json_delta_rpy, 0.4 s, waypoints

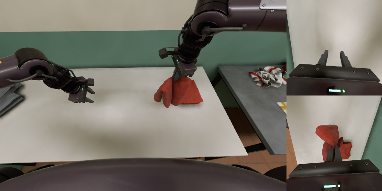R 483 -144 283, 17 3 -99, 97 19 17, 4. L 458 277 161, 26 -14 -96, -97 -1 -26, 40. Base. Head 0 54. Camera 129 3 637, 58 0 -82, 0 -100 0

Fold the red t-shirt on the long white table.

{"right": {"position": {"x": -1.3, "y": -1.2, "z": 0.7}, "rotation": {"roll": 0.1, "pitch": -0.1, "yaw": -0.1}, "grip": 0.01}, "left": {"position": {"x": -1.2, "y": -1.3, "z": 1.2}, "rotation": {"roll": 0.1, "pitch": -0.1, "yaw": 0.0}}, "base": {"forward": 0.1, "left": 0.1, "turn_left": 0.0}, "head": {"pan": 0.0, "tilt": -0.1}}
